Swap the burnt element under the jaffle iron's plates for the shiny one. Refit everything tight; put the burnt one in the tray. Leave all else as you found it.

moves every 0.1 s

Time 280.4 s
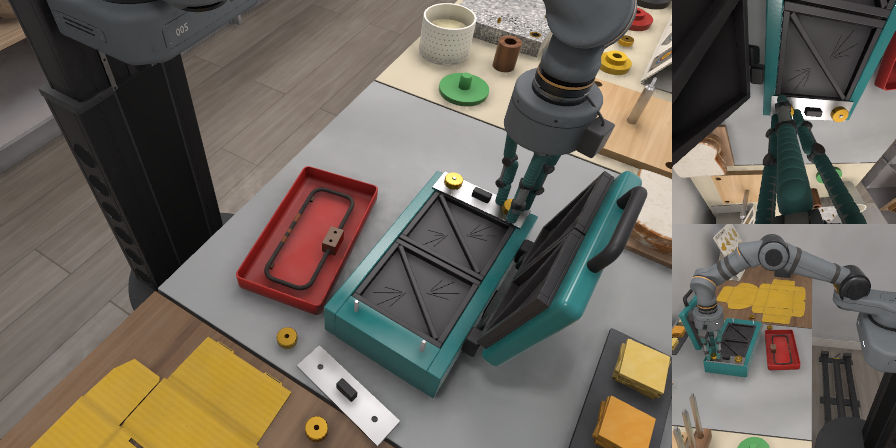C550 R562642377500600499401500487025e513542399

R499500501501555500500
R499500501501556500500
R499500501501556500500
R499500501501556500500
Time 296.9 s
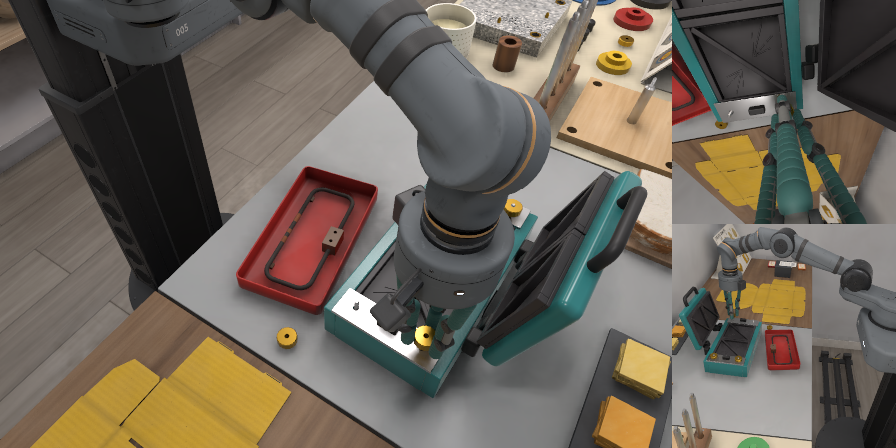C550 R522638323500600500600500498025e484548365

R500504500
hold
hold
hold
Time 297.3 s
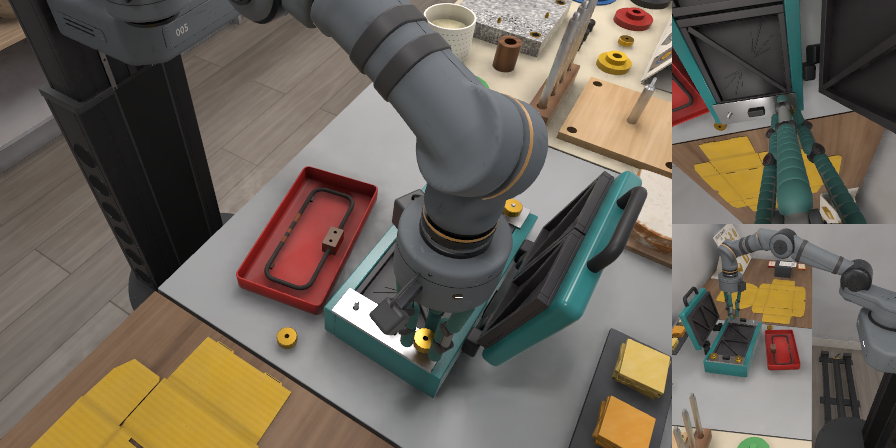C550 R522639322500600500600500498025e484549364

R499505500
R499509500500504500500
R500507500500524500500
R500502500500546500500
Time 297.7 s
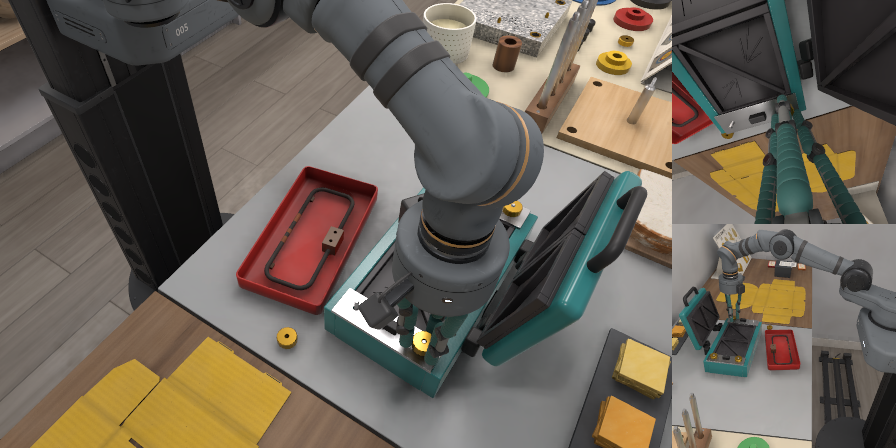C550 R522641323500600500597500474025e484550364

R500502500500557500500
R500502500500559500500
R500502500501559500500
R500502500501559500500
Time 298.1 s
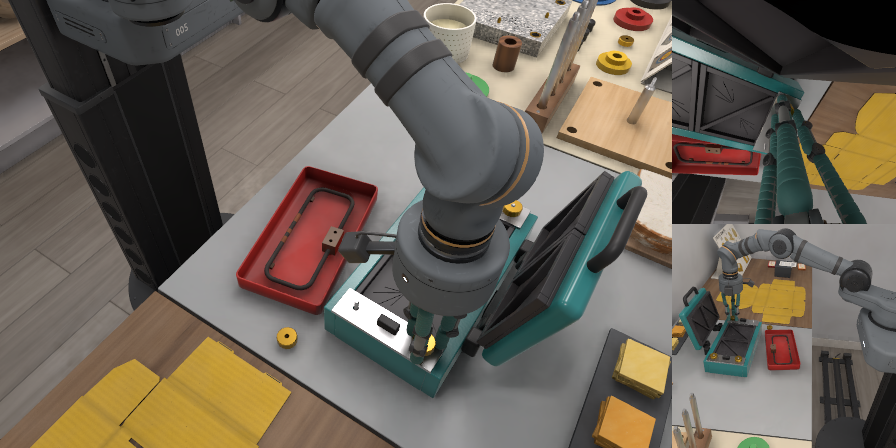C550 R522641323500600500542500409025e485549365

R500502500501559500500e500503498
R500502500501559500500
R500502500501559500500
R500502500501559500500
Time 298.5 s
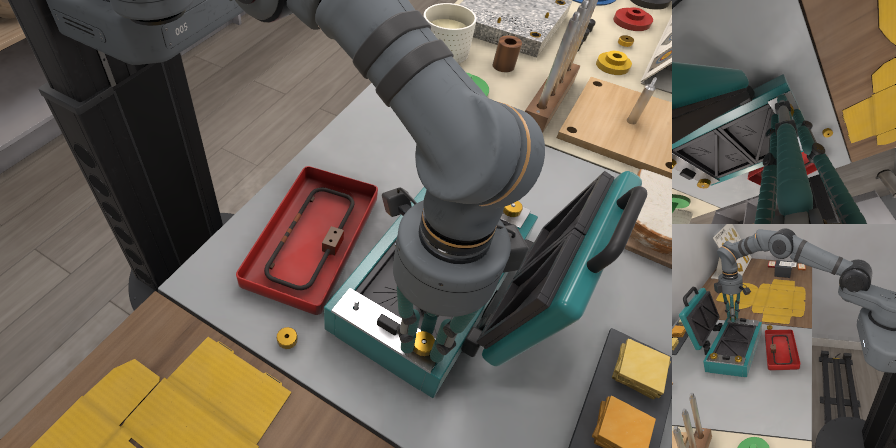C550 R522641323500600500457500410025e485549365

R500502500500560500500
R500502500500559500500
R500502500501559500500
R500502500501559500500
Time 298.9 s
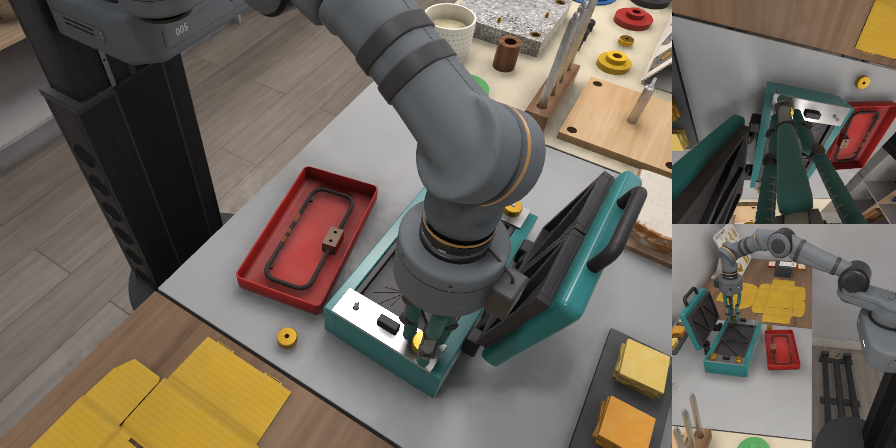C550 R522641323500600500403500477025e486548365

R500502500501559500500
R500502500500559500500e500502499
R500502500500559500500
R500502499501559500500
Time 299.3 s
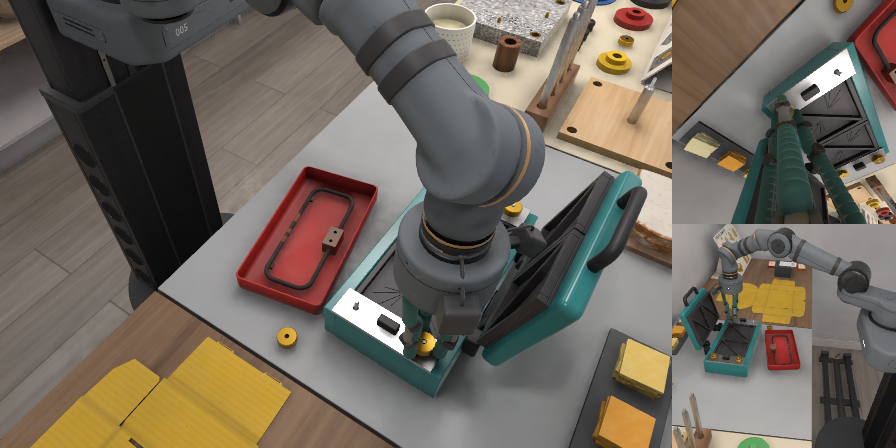C550 R522641322500600500420500560025e487548365

R500502499501559500500
R500502499500559500500
R500502500500559500500
R500502500500559500500
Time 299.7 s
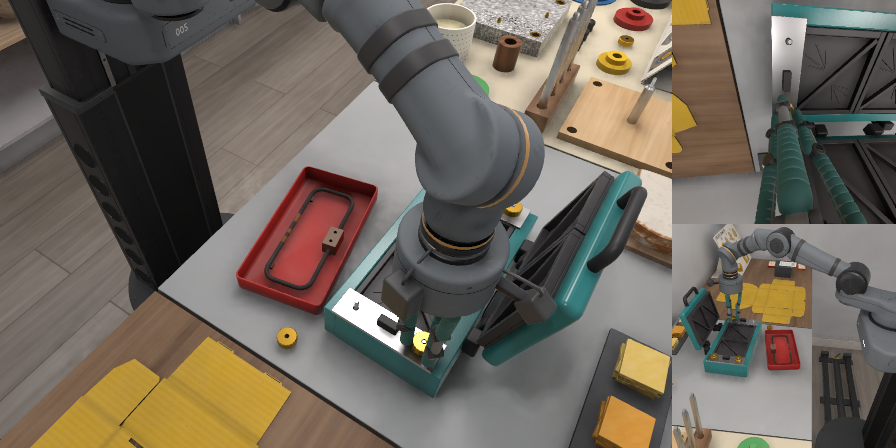C550 R522641322500600500495500600025e488547366

R500502500500559500500
R500502500500560500500
R500502500500560500500
R500502500501555500500
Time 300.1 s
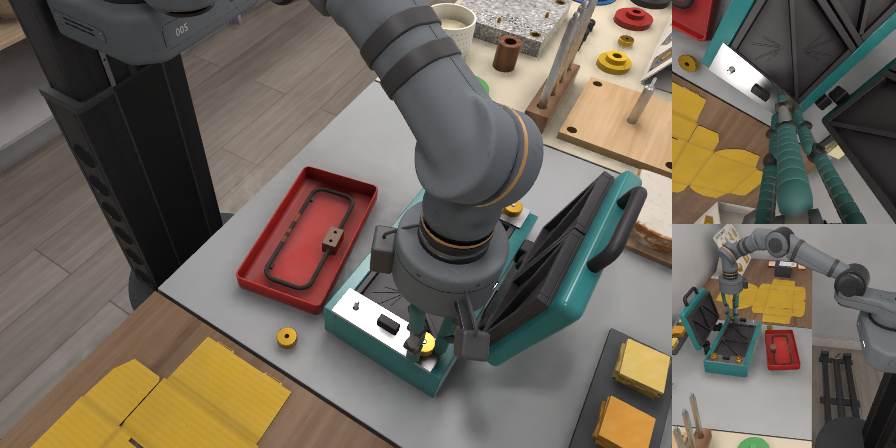C550 R522641323500600500574500567025e489546367

R500502499501534500500
R500501499500512500500
hold
hold
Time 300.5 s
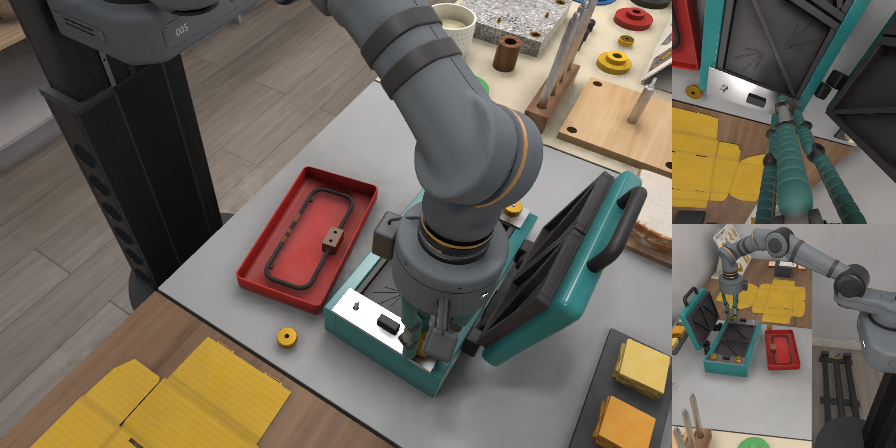C550 R522641323500600500586500551025e490546367

R500502499500500500510
R500502499500500500508
hold
hold
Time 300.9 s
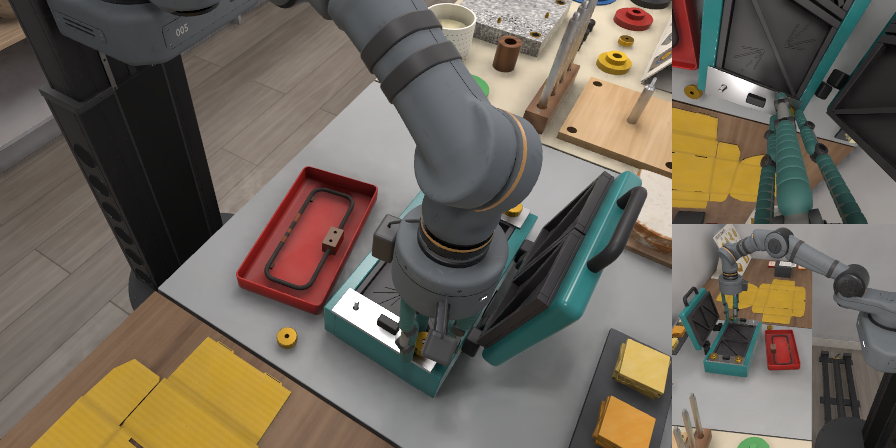C550 R522642322500600500586500551033e490547367

R500499501500496500500
R500499501500477500500
R501500500500457500500
R500500499500447500500
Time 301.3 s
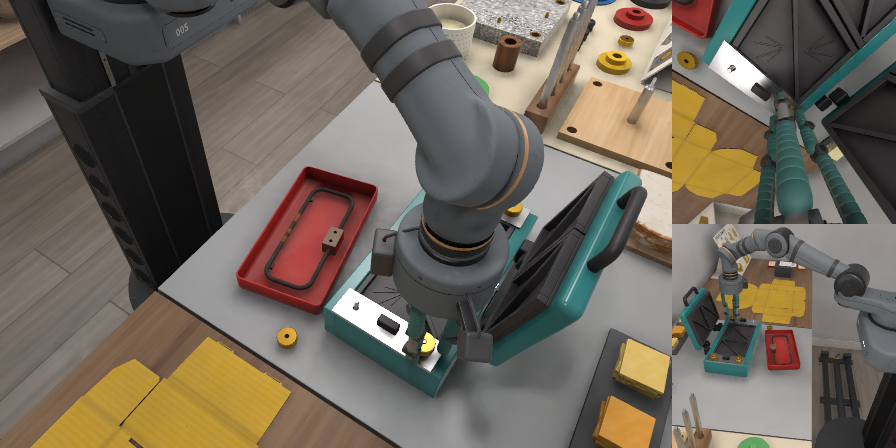C550 R522642322500600500557500582033e489547367

R500500500500445500500
R500499500500445500500
R501500501500445500500
R500500500500445499500
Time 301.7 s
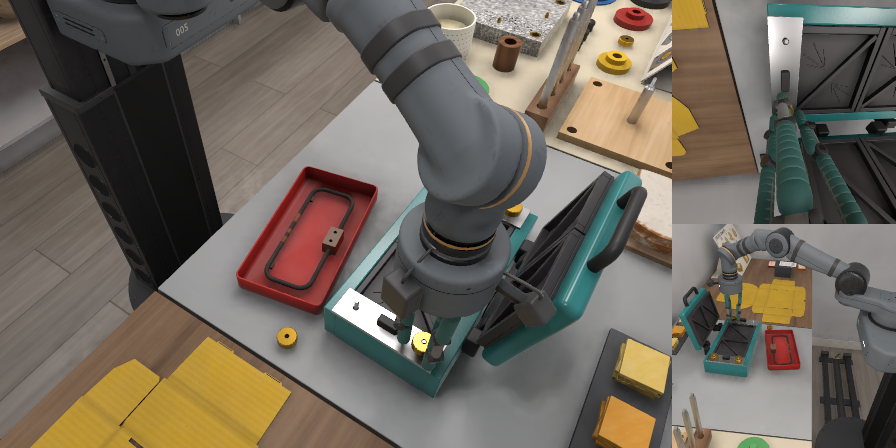C550 R522642323500600500477500597033e489547366

R500500500500445499500
R500499500500446500500
R500500500500445500500
R500500500500445500500
